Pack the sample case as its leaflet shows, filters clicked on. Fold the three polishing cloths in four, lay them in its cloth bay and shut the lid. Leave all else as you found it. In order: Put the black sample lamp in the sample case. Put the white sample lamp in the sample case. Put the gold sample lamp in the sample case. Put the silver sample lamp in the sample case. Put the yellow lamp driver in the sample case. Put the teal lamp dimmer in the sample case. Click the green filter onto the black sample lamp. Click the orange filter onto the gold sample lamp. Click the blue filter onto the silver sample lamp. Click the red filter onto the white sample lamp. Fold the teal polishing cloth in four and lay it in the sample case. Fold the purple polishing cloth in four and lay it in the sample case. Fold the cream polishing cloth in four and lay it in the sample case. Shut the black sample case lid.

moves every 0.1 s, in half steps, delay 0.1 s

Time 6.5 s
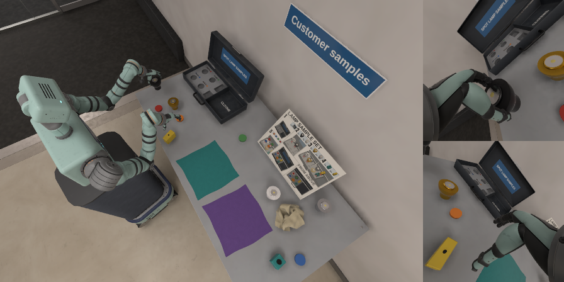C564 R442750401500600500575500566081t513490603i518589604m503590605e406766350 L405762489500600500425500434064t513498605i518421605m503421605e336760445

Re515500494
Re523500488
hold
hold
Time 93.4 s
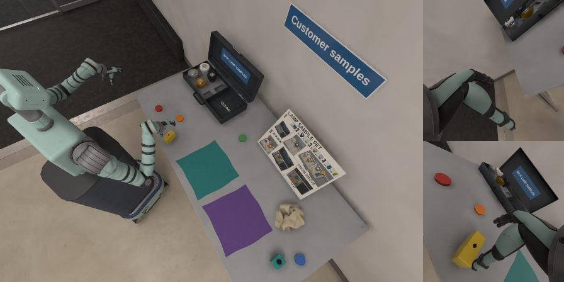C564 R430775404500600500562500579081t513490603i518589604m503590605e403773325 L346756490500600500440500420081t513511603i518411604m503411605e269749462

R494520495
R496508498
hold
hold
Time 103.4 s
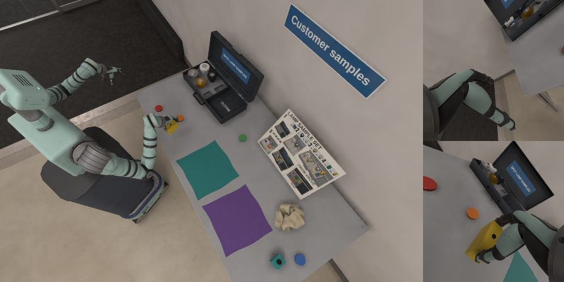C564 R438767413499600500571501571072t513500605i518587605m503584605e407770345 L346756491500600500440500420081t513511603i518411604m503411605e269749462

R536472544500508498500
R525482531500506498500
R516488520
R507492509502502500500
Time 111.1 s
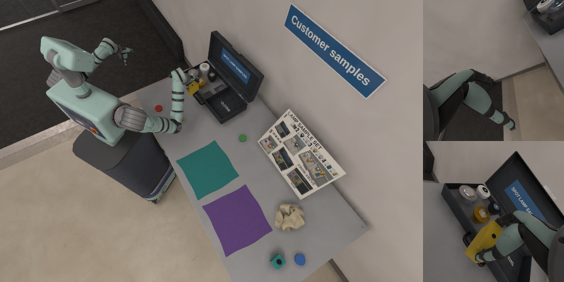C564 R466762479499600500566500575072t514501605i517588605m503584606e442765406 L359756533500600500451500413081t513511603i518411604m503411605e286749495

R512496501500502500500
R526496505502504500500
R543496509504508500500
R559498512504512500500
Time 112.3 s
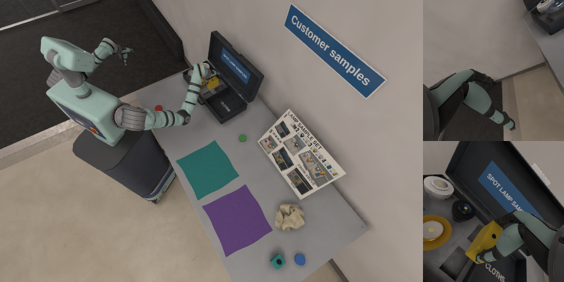C564 R502765494499600506582497558073t512501605i517588605m503584606e457750414 L359756533500600500451500413081t513511603i518411604m503411605e286749494

R550524537
R543536533
R524544519
R508546505
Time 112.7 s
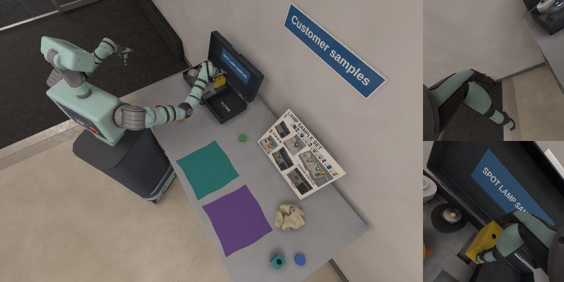C564 R512773501499600507583497556073t512501605i517588605m503584606e460743419 L360756533499600500451500413081t513511603i518411604m503411605e286749494

R498536498
R496522498
R496510498500500500500
Rt502522499
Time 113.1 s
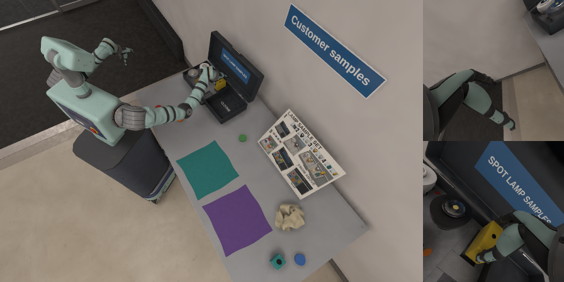C564 R512779501500600507583496556073t512501605i517588605m503584606e459744418 L359756533499600500451500413081t513511603i518411604m503411605e286749494

hold
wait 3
R498494498
hold
hold
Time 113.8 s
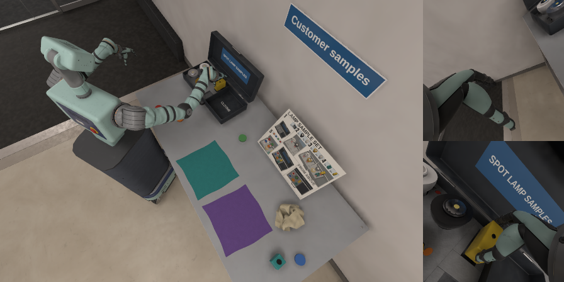C564 R512779501500600507583496556073t513501605i517588605m503584606e459744418 L359756533499600500451500413081t513511603i518411604m503411605e286749494

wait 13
Rt500523499i500490503m500491500
hold
hold
hold
hold
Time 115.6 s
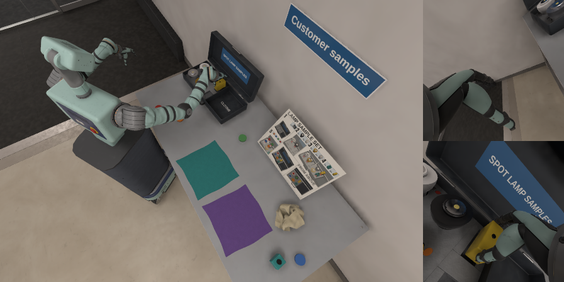C564 R512779501500600507583496556073t512501605i518588605m503584606e459744418 L359756533499600500451500413081t513511603i518411604m503411605e286749494

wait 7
Rt502522499
hold
R498498498
R496502496
R496506496
R498506498
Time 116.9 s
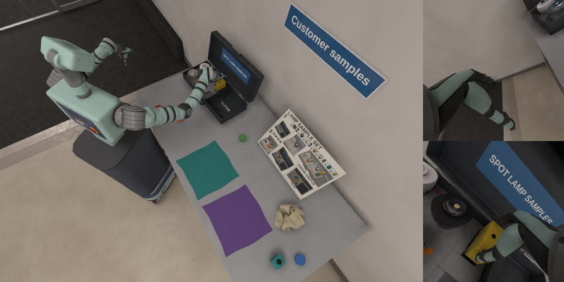C564 R511780501500600507583496556073t513501605i518588605m503584606e459745418 L359756533499600500451500413081t513511603i518411604m503411605e286749494

R498506498
R498506498
R498508498
R500512496
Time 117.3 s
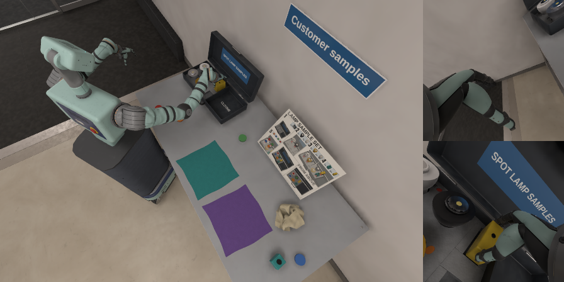C564 R511782501500600507583496556073t514501605i518588605m503584606e458745418 L359756533500600500451500413081t513511603i518411604m503411605e286749494

R500494496
hold
hold
Rt499523499
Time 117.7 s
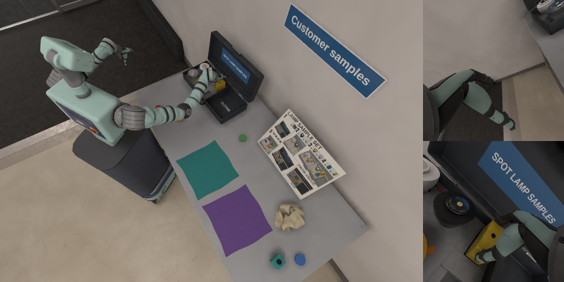C564 R511782501499600507583496556073t514501605i518588605m503584606e458745418 L359756533499600500451500413081t513511603i518411604m503411605e286749495

hold
hold
hold
hold
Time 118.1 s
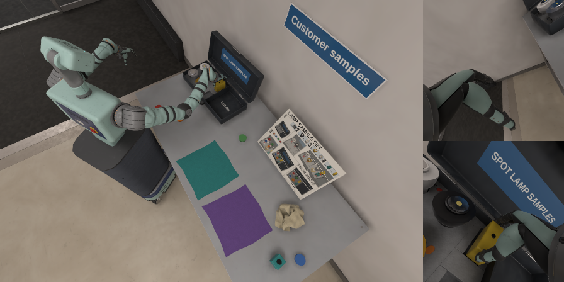C564 R511782501500600507583496556073t513501604i518588605m503584606e458745418 L359756533500600500451500413081t513511603i518411604m503411605e286749494

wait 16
Ri498491502m501491500
hold
hold
hold
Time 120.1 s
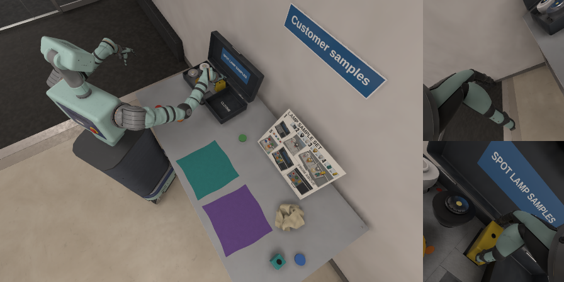C564 R511782501500600507583496556073t513501604i518588604m503584606e458745418 L359756533499600500451500413081t513511603i518411604m503411605e286749494

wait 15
R500496496502500500500
R500496496504500502500
R498494496506500503500
R498494496508498503500
R500492498508498503500
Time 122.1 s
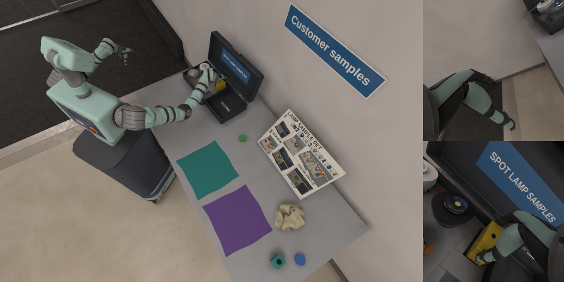C564 R512781501498599510582496556073t513501604i517588605m503584606e459746417 L359756533499600500451500413081t513511603i518411604m503411605e286749494

R500492496508500505500
R498494496508500505500
R498494498508500503500
R498492498506500501500
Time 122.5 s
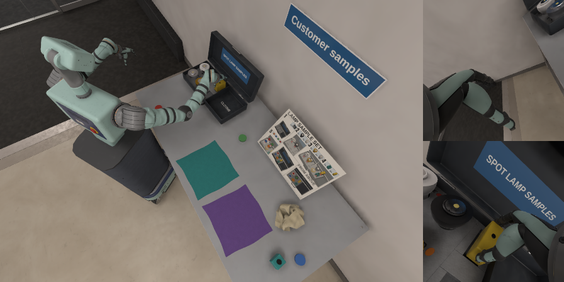C564 R512781501495599516582495557073t513501604i517588605m503584606e459747415 L359756533499600500451500413081t513511603i518411604m503411605e286749495

R498494498504500500500
hold
hold
hold
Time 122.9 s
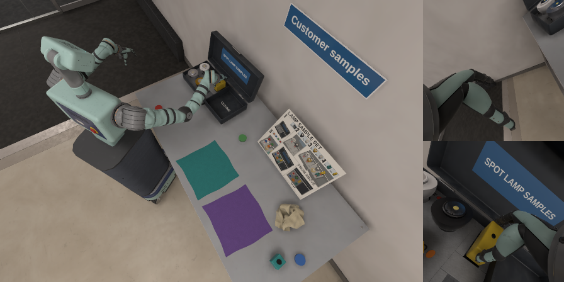C564 R512781501494598518582494556073t513501604i517588605m503584606e459747414 L359756533499600500451500413081t513511603i518411604m503411605e286749495

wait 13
R496500498
R496502496
R498504498
R498506498
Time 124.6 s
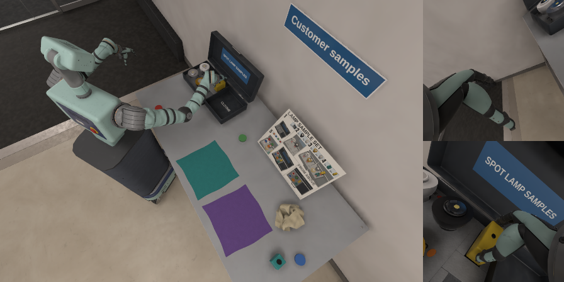C564 R511782500494598518582494556073t513501604i517588605m503584606e459748414 L359756533499600500451500413081t513511603i518411604m503411605e286749494

R498508498
R498508498
R498506498
R498506498
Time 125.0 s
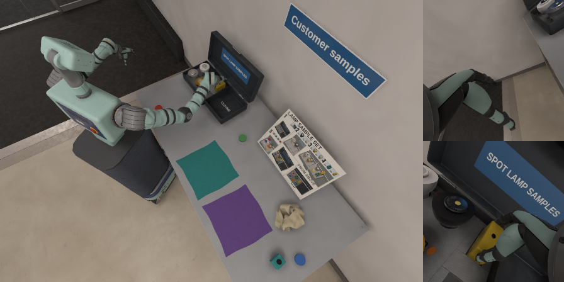C564 R512784501494598518582494556073t513501604i517588605m503584606e458748414 L359756533499600500451500413081t513511603i518411604m503411605e286749494

R498506498
R498504498
R498502498
R498502498
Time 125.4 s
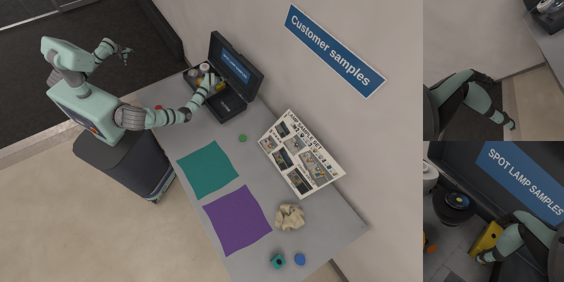C564 R511786501494598518582494556073t513501604i517588605m503584606e458748414 L359756533500600500451500413081t513511603i518411604m503411605e286749494

hold
R500496498
hold
hold
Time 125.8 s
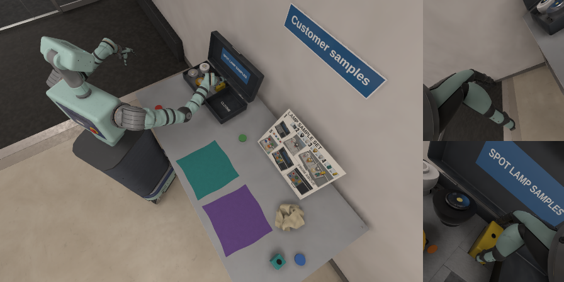C564 R511786501494598518582495556073t513501604i517588605m503584606e458748415 L359756533499600500451500413081t513511603i518411604m503411605e286749494

hold
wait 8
R498498498t500521499i499493502m502492500
Rt500509500i500497501m501496500
Rt500499500i500501500m500501500
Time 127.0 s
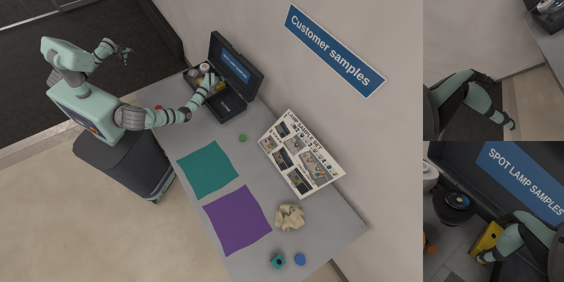C564 R511786501494598518582495556073t513501604i518588605m503584606e458748414 L359756533500600500451500413081t513511603i518411604m503411605e286749494

hold
Rt500498500i500501500m500501500
Rt500498500m500502500
Rt500497500m500503500
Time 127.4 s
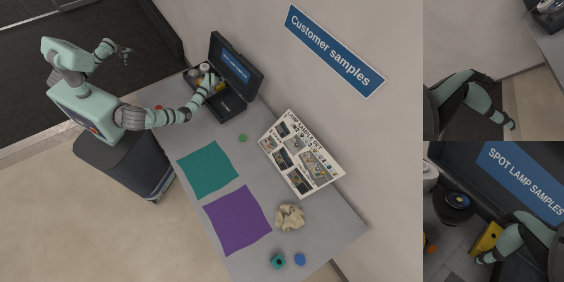C564 R511786501494598518582494556078t513497604i518589604m503587606e458748414 L359756533499600500451500413081t513511603i518411604m503411605e286749494

Rt500490498m500503500
Rt500492499
hold
hold
hold
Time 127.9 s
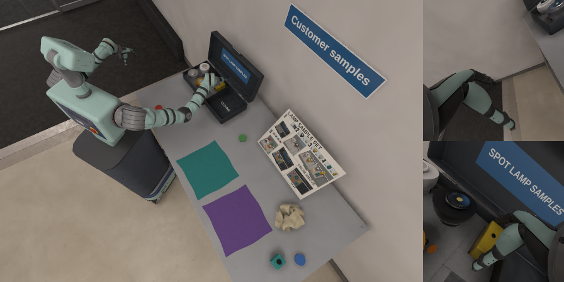C564 R511786501494598518582494556081t513489603i518589604m503589606e458748414 L359756533499600500451500413081t513511603i518411604m503411605e286749494

hold
Rm500501500
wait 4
R498484498
R498468496500498500500
R494448495498496500500
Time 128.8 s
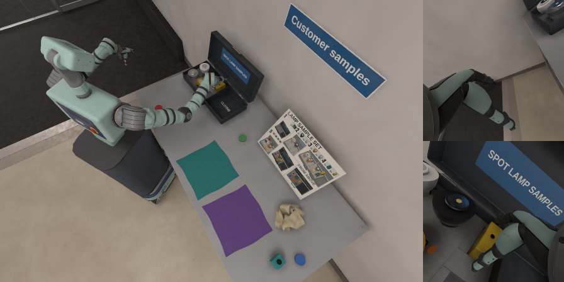C564 R511783500494598518582494557081t513489603i518589604m503590606e459748414 L359756533499600500451500413081t513511603i518411604m503411605e286749494

R491436493494494499500
R482432484490492499500
R471436473488490499500
R460444464488486499500
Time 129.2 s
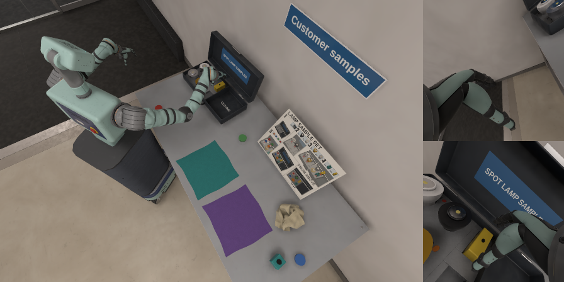C564 R508770497494599512579497562081t513489603i518589604m503590606e460747413 L359756533499600500451500413081t513511603i518411604m503411605e286749494

R454452459488486499500
R446464456490484499500
R442472458494482497500
R438478457496482498500
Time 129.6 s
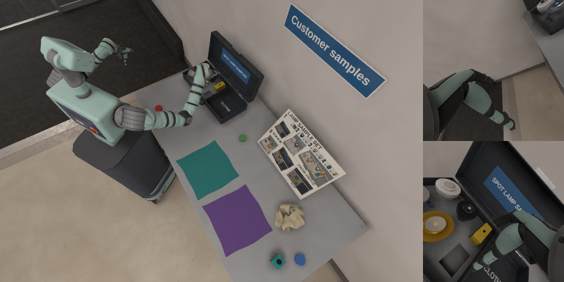C564 R497762488496600505571499571081t513489603i518590604m503590606e458752408 L359756533499600500451500413081t513511603i518411604m503411605e286749494

R434482459496482498500
R432486463496484498500
R431488465496484500500
R429490464496484500500e484520480
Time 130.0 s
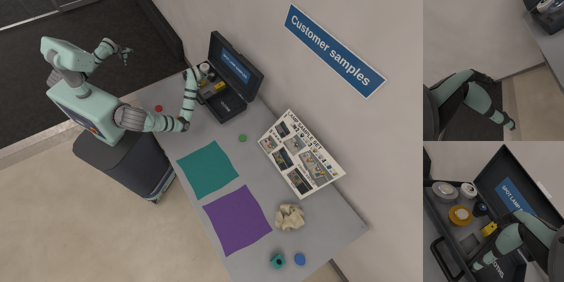C564 R482759480498600503561499579081t513489603i518590604m503590606e454759403 L359756533499600500451500413081t513511603i518411604m503411605e286749495

R431492467496486498500
R437494469496488500500
R446496474498490500500
R460498482498492500500
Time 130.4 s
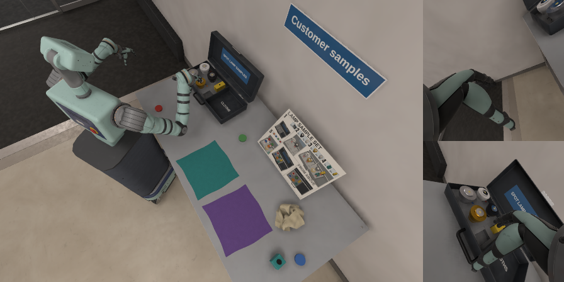C564 R469757473500600501554499584081t513489603i518590604m503590606e450763399 L359756533500600500451500413081t513511603i518411604m503411605e286749494

R475498487
R489498493
R496498498
hold
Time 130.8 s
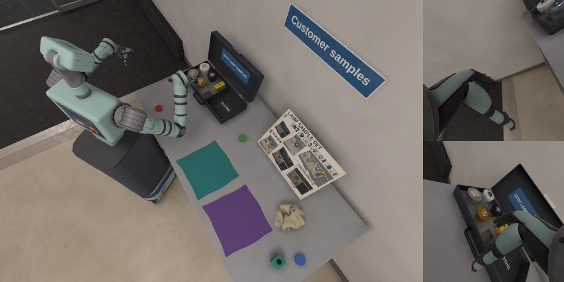C564 R466758472500600500552500585081t513489603i518590604m503590606e449764398 L359756533500600500451500413081t513511603i518411604m503411605e286749494

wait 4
R498498498500498500500
hold
hold
hold
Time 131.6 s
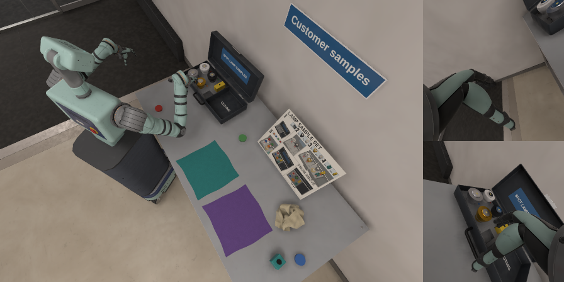C564 R466758472500600500551500586081t513489603i518590604m503590606e449764398 L359756533500600500451500413081t513511603i518411604m503411605e286749494

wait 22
B499498499
B496493496
R500496496 B491486491
B486479486
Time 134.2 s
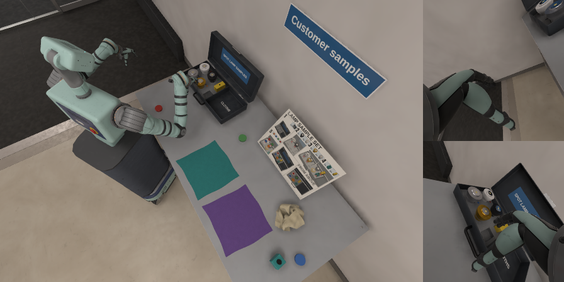C564 R468758468500600499552501585081t513489603i518590604m503590606e450764394 L362757531500600500449500414081t513511603i518411604m503411605e289749492

B482472482
B478465478
B474460474
B470455470
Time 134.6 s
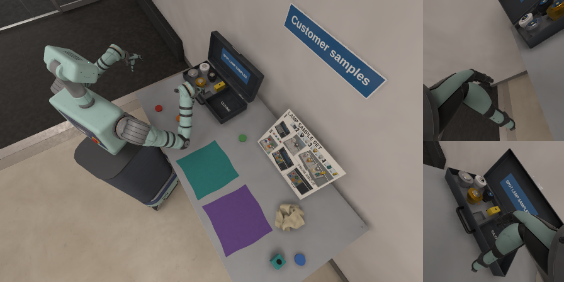C564 R481758444500600500558501581081t513489603i518590604m503590606e458764372 L379756513500600500444500417081t513511603i518411604m503411605e304749481

B467451468
B465447466
B463445464
B462443462
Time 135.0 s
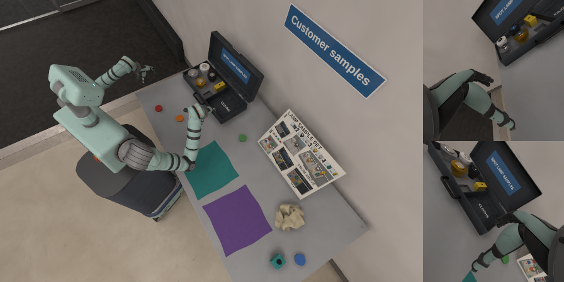C564 R496758405500600500566500575081t513489603i518590604m503590606e466764336 L403756485500600500436500424081t513511603i518411604m503411605e324749460

B462443462
B462443463
B462444464
B464446465
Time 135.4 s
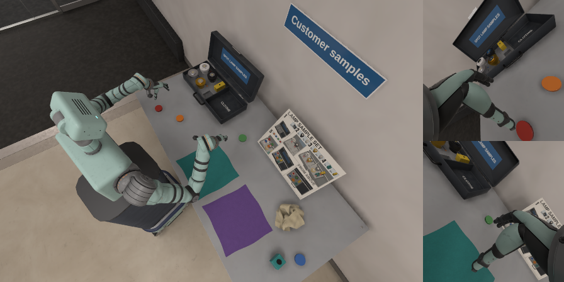C564 R509758361499600500574501567081t513489603i518590604m503590606e471764296 L426756451499600500427500431081t513511603i518411604m503411605e344749436

B466449466
B468453469
B472458472
B476463476
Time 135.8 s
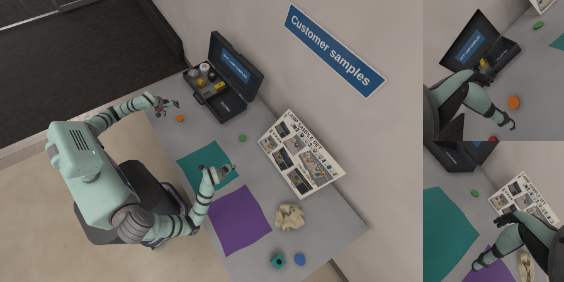C564 R516758323499600500580500559081t513489603i518590604m503590606e472764263 L441756420499600501421500439081t513511603i518411604m503411605e359749414

B480468480
B484475484
B489483488
B493490493
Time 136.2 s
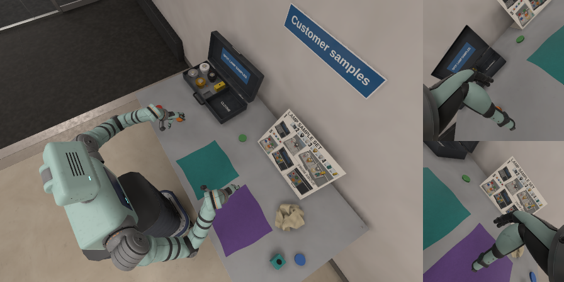C564 R518758302499600500583500555081t513489603i518590604m503590606e471764245 L448756403499600501418500443081t513511603i518411604m503411605e366749401

B498495497
B502494496
B505487491
B508477484
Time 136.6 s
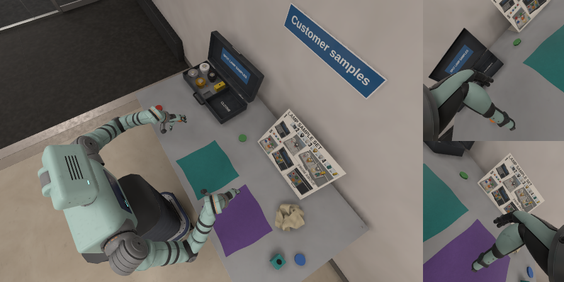C564 R519757299500600499584500554081t513489603i518590604m503590606e472764240 L452756402500600500417500444081t513511603i518411604m503411605e370749399

B511468477
B513460472
B515453467
B517448463
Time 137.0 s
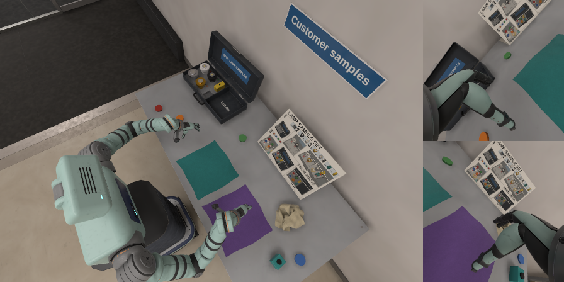C564 R535758276499600500589501546081t513489603i518590604m503590606e482764222 L476756383500600500413500452081t513511603i518411604m503411605e394749388

B518443459
B519439457
B520436454
B520435453
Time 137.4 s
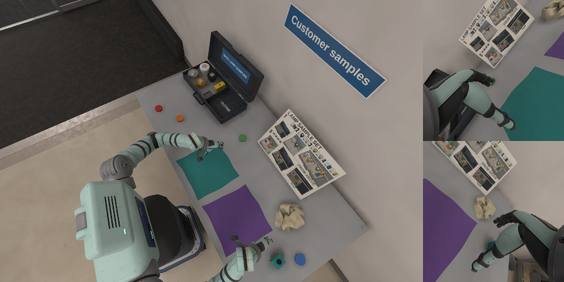C564 R554758239500600500594500534081t513489603i518590604m503590606e494764192 L509756353500600500407500463081t513511603i518411604m503411605e428749369

B520435454
B520436455
B519439457
B518443459
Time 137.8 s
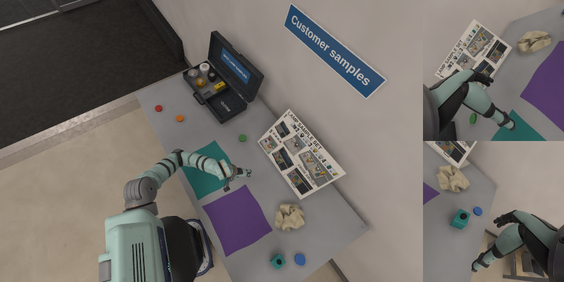C564 R568758196499600500598501521081t513489603i518590604m503590606e503764159 L540756316500600501403500477081t513511603i518411604m503411605e462749343

B516448463
B514455468
B512462473
B510469478
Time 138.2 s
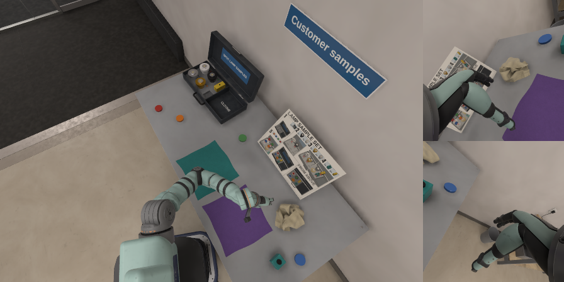C564 R575758164499600501599501511081t513489603i518590604m503590606e506764134 L559756285500600501401500487081t513511603i518411604m503411605e484749321

B508477484
B505487490
hold
hold
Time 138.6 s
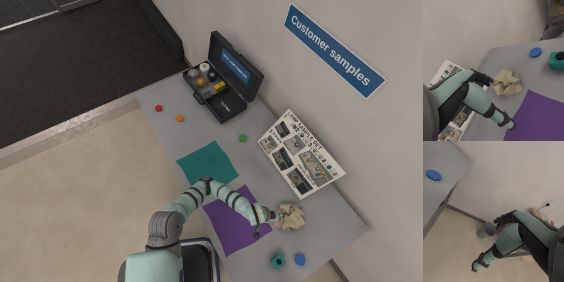C564 R576758153499600500600501508081t513489603i518590604m503590606e506764126 L565756275500600501400500490081t513511603i518411604m503411605e491749314

hold
hold
hold
hold
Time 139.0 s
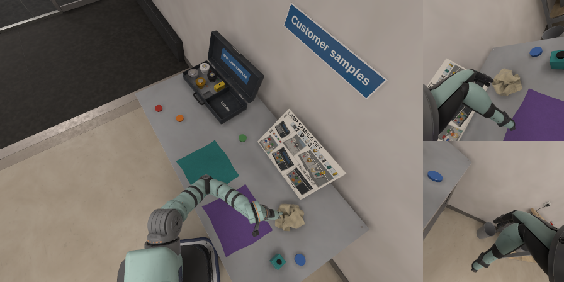C564 R576758155500600500600500508081t513489603i518590604m503590606e506764126 L564756277500600500401500490081t513511603i518411604m503411605e491749314

hold
L498496498t500498501i500502501m500502500
L505498490t500499500i500501500m500501500
L514498477500502500500m500501500
